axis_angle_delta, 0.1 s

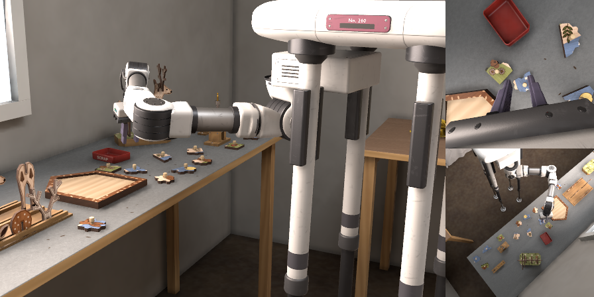R 778 33 956, 30 -14 -94, -41 -91 0, 30. Base. Camera -463 1308 1385, 55 -79 -25, -82 -57 1

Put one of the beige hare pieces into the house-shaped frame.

position: 2.8 3.2 -1.5; rotation: -0.05 -0.21 0.98 7.2
